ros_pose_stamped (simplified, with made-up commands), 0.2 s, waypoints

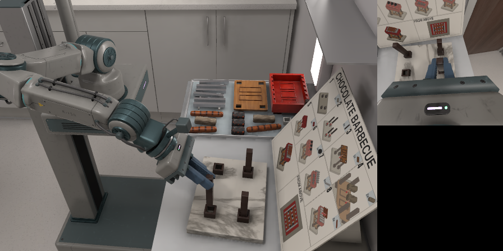R 468 -480 1021, 72 -6 -69, -8 -100 0, 15. Base. Camera 521 -1031 1637, -12 76 -63, 99 12 -5
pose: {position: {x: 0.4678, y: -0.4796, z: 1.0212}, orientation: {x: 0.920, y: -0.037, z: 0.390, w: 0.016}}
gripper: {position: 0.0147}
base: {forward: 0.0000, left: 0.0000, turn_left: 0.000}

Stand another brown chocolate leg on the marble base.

pose: {position: {x: 0.4684, y: -0.4794, z: 0.9912}, orientation: {x: 0.920, y: -0.037, z: 0.391, w: 0.016}}
gripper: {position: 0.0000}
